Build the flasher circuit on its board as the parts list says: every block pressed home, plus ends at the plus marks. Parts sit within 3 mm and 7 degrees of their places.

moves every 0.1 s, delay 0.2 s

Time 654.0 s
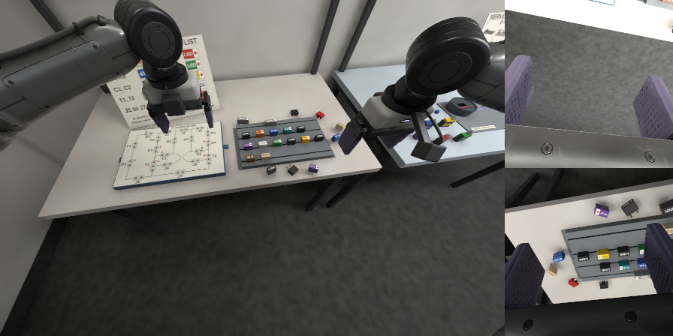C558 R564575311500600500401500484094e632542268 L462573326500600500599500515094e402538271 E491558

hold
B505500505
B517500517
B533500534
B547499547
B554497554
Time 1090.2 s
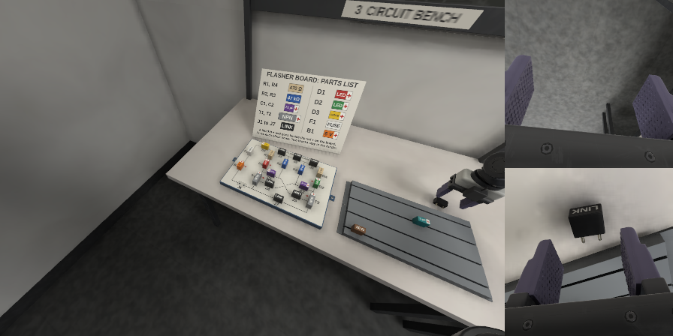C552 R671633319501600500575500434055e659563242 L359577265500600501542500591094e369551187 E475552

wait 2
R500505500500500500492
R501511500
R501518500
R500522500
R499520500
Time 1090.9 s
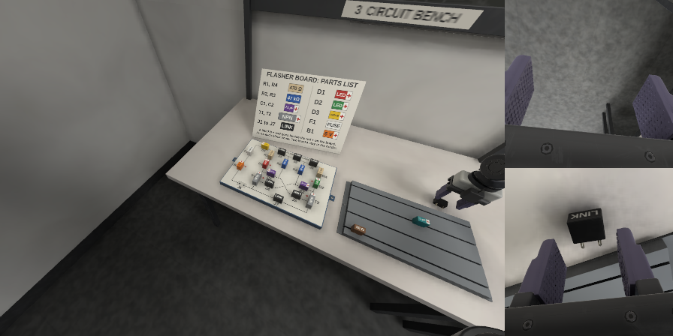C552 R671637319501600500575500434047e659563243 L359577265500600501542500591094e369551187 E475552

R500515500
R501508500
R500502500500500500460
R500500500500500500460
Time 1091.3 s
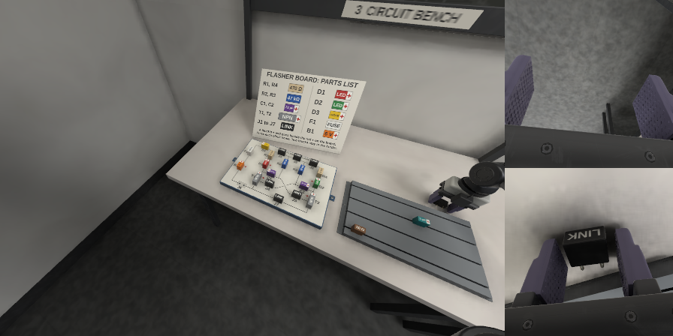C552 R671644319500600500575500434047e658565246 L359577265500600501542500591094e369551187 E475552

R500500500500500500460
R500500500500500500460
R500500500500500500467
hold
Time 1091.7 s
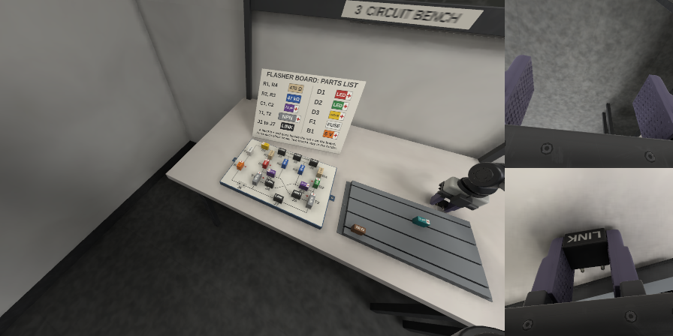C552 R671644319500600500575500434033e658565246 L359577265500600501542500591094e369551186 E475552

R500499500
R499494499
R499488499
R499477499e501497489
R499469499e501496487
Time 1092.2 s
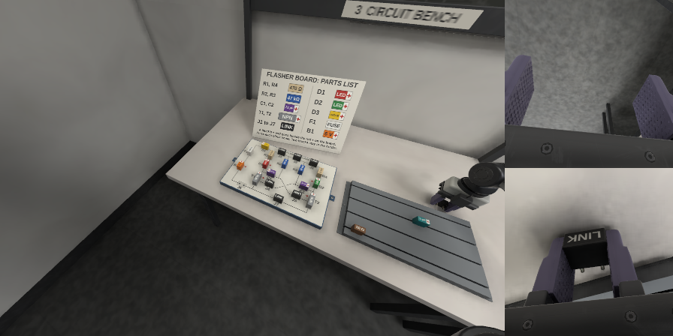C552 R671642319501600500575500434032e658564244 L359577265500600501542500591094e369551187 E475552

R500473500e501497492
R501486501
R500509502
R500527501
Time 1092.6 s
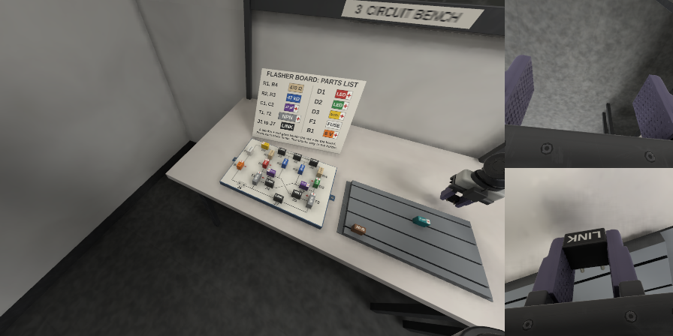C552 R671631319501600500575500434032e659562241 L359576265500600501542499591094e369551187 E475552

R500528500
R500518500
R500508500
hold
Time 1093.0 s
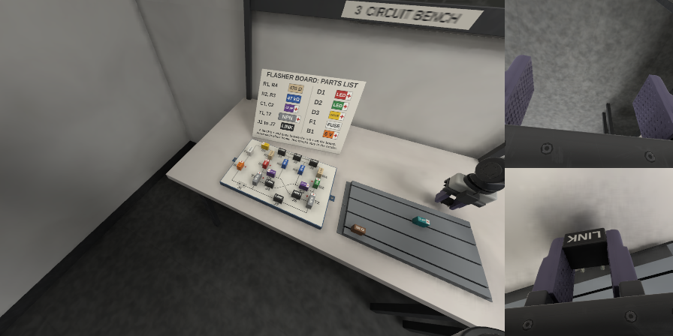C552 R671640319500600500575500434032e659565244 L359577265500600501542500591094e369551186 E475552

hold
hold
R500501501
R501504501
R500505501
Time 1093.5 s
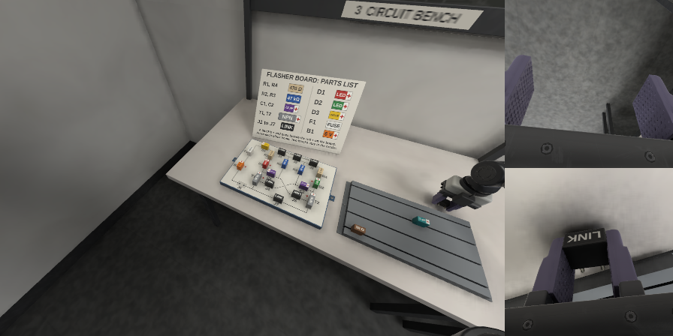C552 R671642319500600500575500434032e659565245 L359577265500600501542500591094e369551186 E475552

R500505500
hold
R501502500
hold
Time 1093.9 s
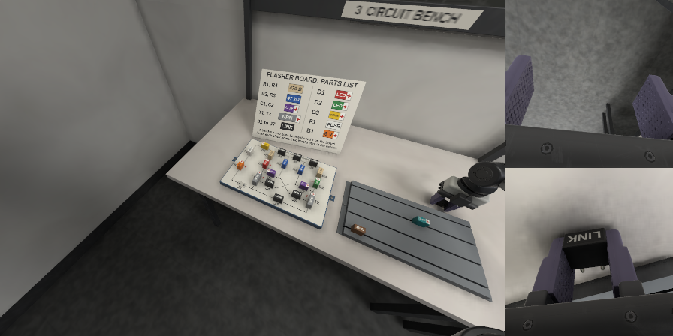C552 R671644320500600500575500434032e658565245 L359577265500600501542500591094e369551186 E475552

R500500500
hold
R500500500500500500510
hold
R500500500
hold
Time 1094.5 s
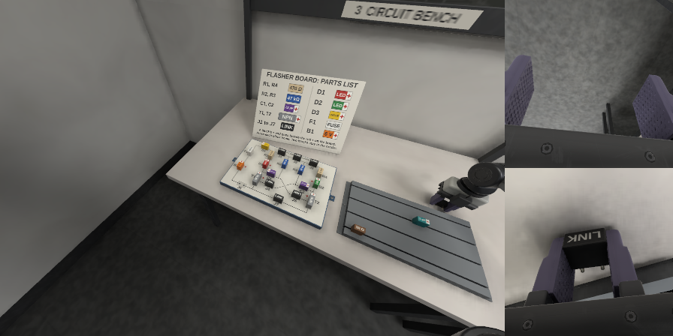C552 R671644320500600500575500434032e658565246 L359577265500600501542500591094e369551186 E475552

hold
hold
R500497500
R500492500
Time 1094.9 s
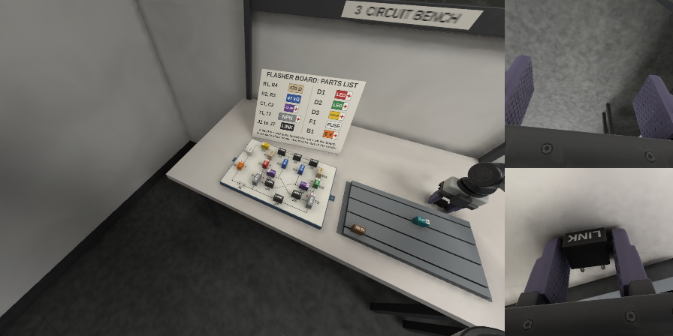C552 R671644320500600500575500434042e658565246 L359577265500600501542500591094e369551186 E475552

R500481500
R500468500
R500466499500500500513
R499477499
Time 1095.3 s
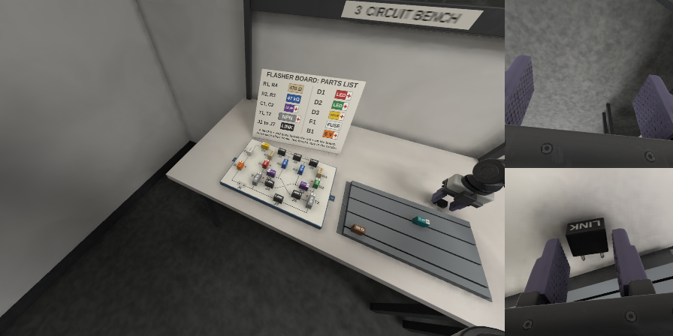C552 R671638320501600500575500434042e659564244 L359577265500600501542500591094e369551186 E475552

R499493499
R499506500
R500511500
hold
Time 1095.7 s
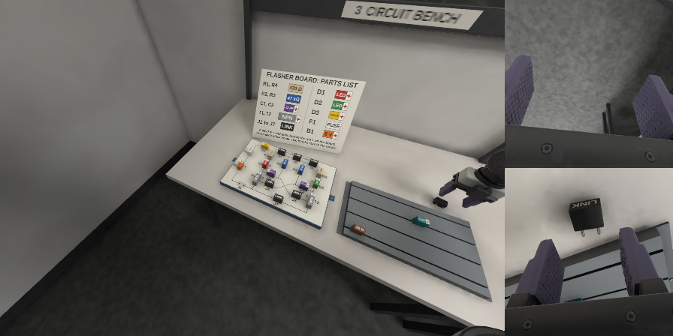C552 R671631319501600500575500434055e659562242 L359577265500600501542500591094e369551186 E475552

hold
hold
R501505501500500500492
R501511501e500505504
R500518501e500508504
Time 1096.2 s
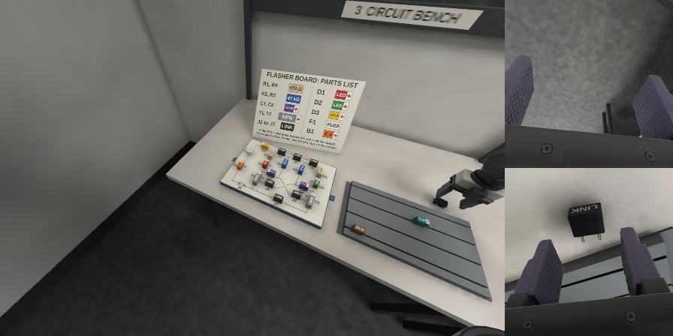C552 R671633319500600500575500434055e659563242 L359577265500600501542500591094e369551186 E475552

R500522500
R500520500
R500515500
R500507500
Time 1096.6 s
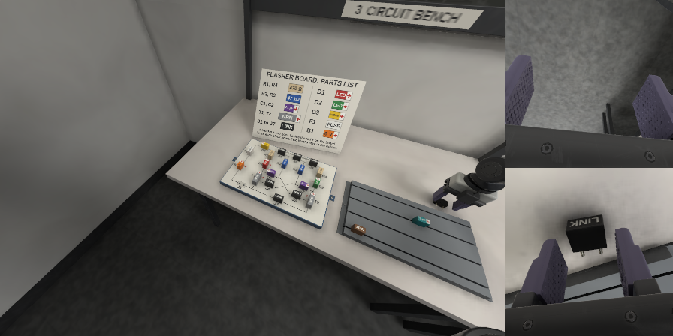C552 R671641320500600500575500434047e659565245 L359577265500600501542500591094e369551186 E475552

R501503499500500499460
R501500499500500500460
R500500500500500500462
hold
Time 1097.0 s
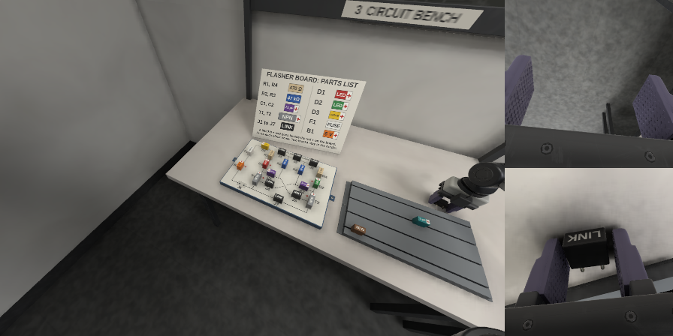C552 R671644319501600500576499434034e659565245 L359577265500600501542500591094e369551187 E475552

R499499500
R499494499
R499488498
R500477499
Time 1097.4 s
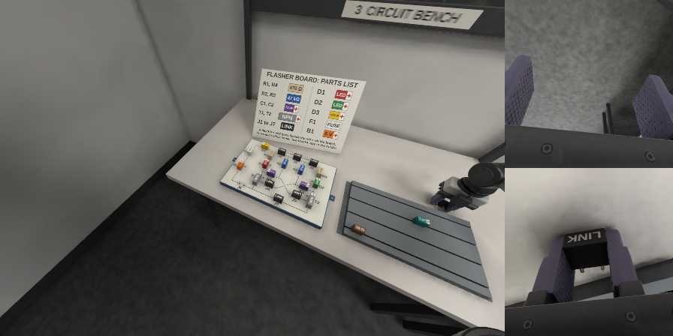C552 R671643319501600500576499434032e659565245 L359577265500600501542500591094e369551187 E475552

R500469500
R500473501
R500486501
R499509501
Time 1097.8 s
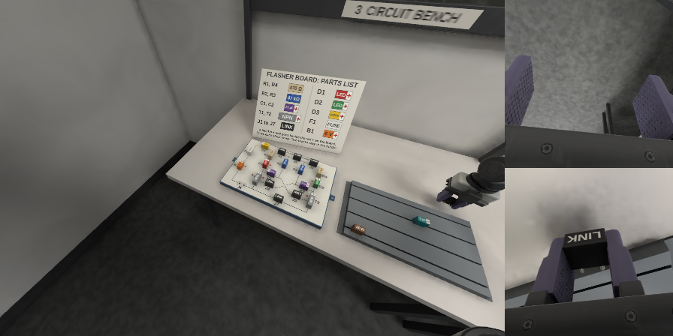C552 R671635319501600500576499434032e659563242 L359577265500600501542500591094e369551187 E475552

R500527500
R500528500
R500518500
R500508500
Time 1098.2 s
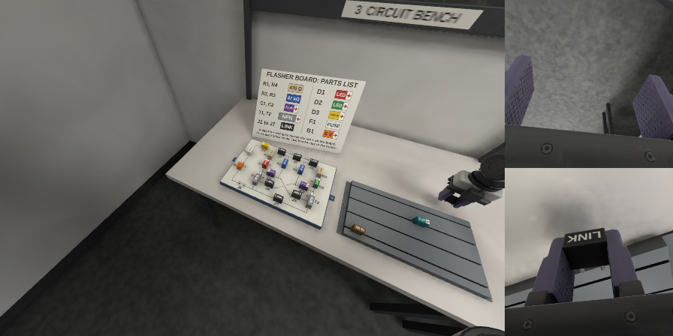C552 R671638319501600500576499434032e659564244 L359577265500600501542500591094e369551186 E475552

hold
hold
R500500500
hold
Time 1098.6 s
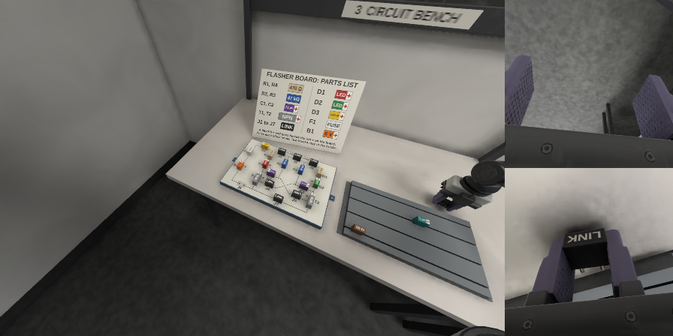C552 R671641319501600500576499434032e659564244 L359577265500600501542500591094e369551187 E475552

R500503501
R500505501
R500505501
R500504500500501500500
R500503500
hold
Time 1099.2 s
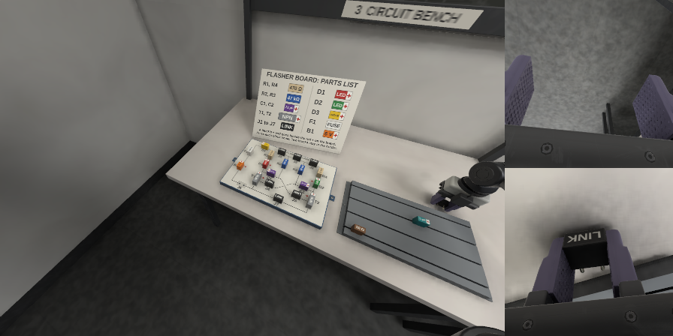C552 R671643320501600500575500434032e658565245 L359577265500600501542500591094e369551186 E475552

hold
R500500500500500500510
hold
hold
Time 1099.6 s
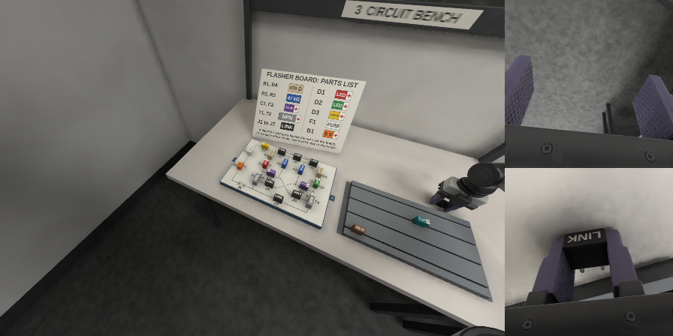C552 R671644320501600500575499434032e658565246 L359577265500600501542500591094e369551187 E475552

hold
hold
R500496500
R500490500
R500479500
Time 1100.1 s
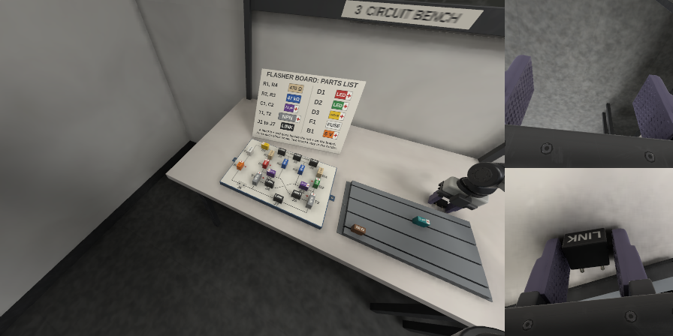C552 R671644320501600500575499434042e658565245 L359577265500600501542500591094e369551187 E475552

R500466500500500500513
R500467499e501496488
R500479499
R500496499
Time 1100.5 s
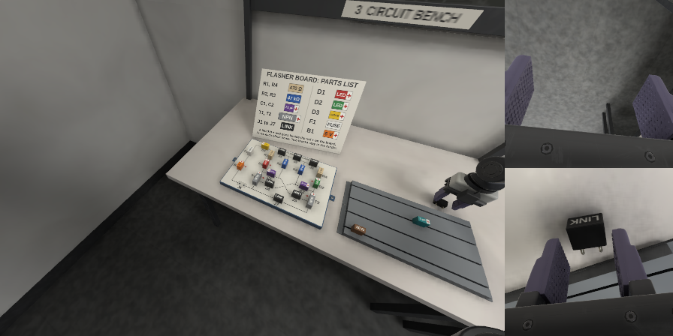C552 R671633320501600500575500434042e659563242 L359577265500600501542500591094e369551187 E475552

R499508500
R500511501
hold
R500501500
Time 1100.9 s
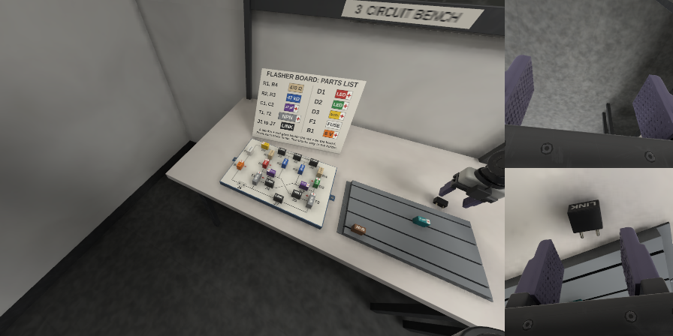C552 R671632319501600500575499434055e659563242 L359576265500600501542500591094e369551187 E475552

hold
hold
hold
R501505500500500500492
R501511500
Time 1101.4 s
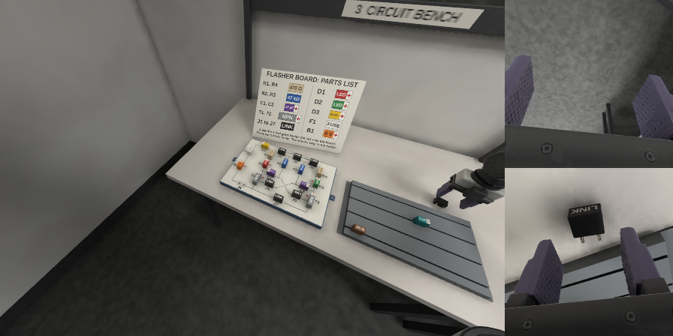C552 R671633319501600500575499434055e659563242 L359576265500600501542500591094e369551187 E475552

R500518500
R500522500
R500520500
R500515500
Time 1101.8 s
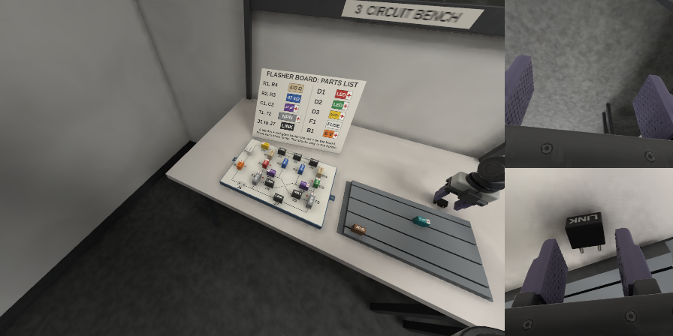C552 R671638319501600500575499434047e659564243 L359576265500600501542500591094e369551187 E475552

R500508500
R500502500500500500460
R500500500500500500460
R500500500500500500460
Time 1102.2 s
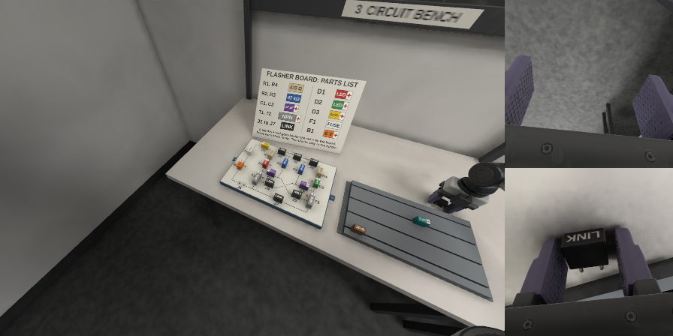C552 R671643319501600500575500434047e658565245 L359576265500600501542500591094e369551187 E475552

hold
R500500500500500500460
R500499500500500500464
hold
hold
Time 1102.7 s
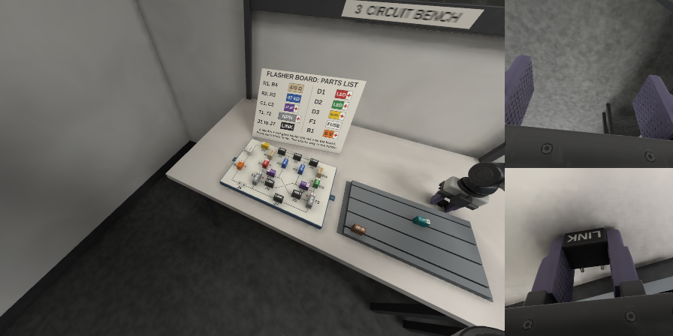C552 R671643319501600500575500434032e658565245 L359576265500600501542500591094e369551187 E475552

hold
R500495499
R499488499
R499477499
R499469500
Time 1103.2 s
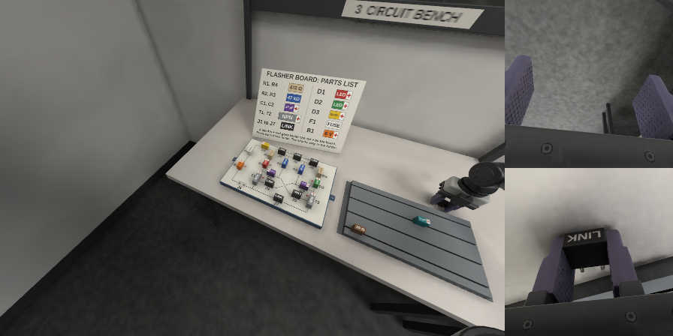C552 R671642319501600500575500434032e659564244 L359576265500600501542500591094e369551187 E475552

R500473500
R501486501500500500500
R500509501
R500527501e500509506
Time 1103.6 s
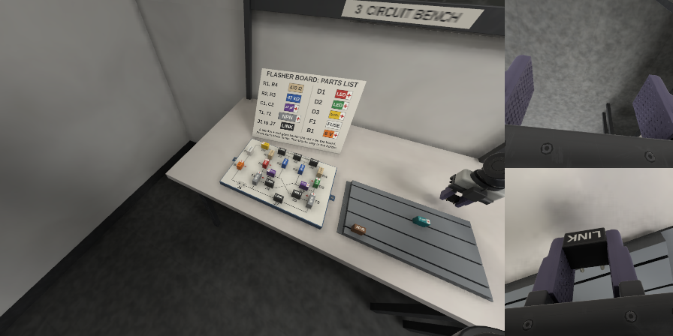C552 R671631319501600500575499434032e659562241 L359576265500600501542499591094e369551187 E475552

R500528500
R500518500
R500508500
hold
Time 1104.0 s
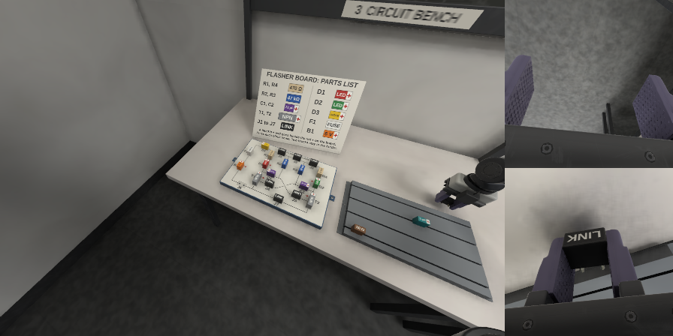C552 R671639319501600500575500434032e659565243 L359576265500600501542499591094e369551187 E475552

R500500500
hold
hold
R500502500
R501505500
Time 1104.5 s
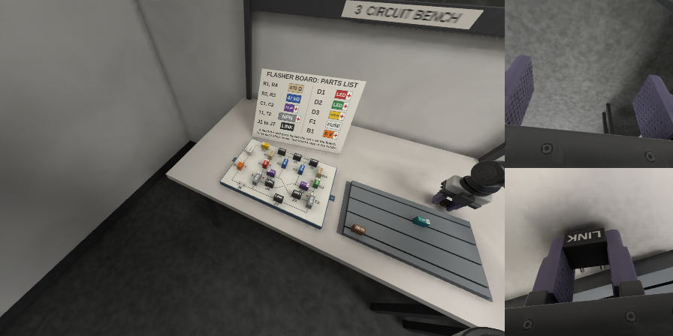C552 R671641319501600500575500434032e659565244 L359577265500600501542500591094e369551187 E475552

R500506500
R500505500
R500503500
hold
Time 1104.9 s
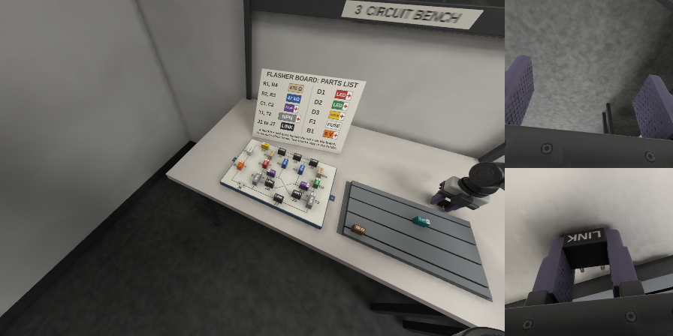C552 R671643319501600500575500434032e659565245 L359577265500600501542500591094e369551187 E475552

hold
R500500500500500500510
hold
hold
hold
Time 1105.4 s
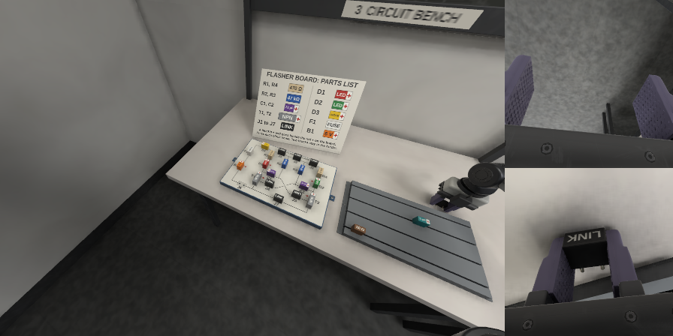C552 R671644319501600500575500434032e659565245 L359577265500600501542500591094e369551187 E475552

R500498500
R500493500
R500484500
R500471500
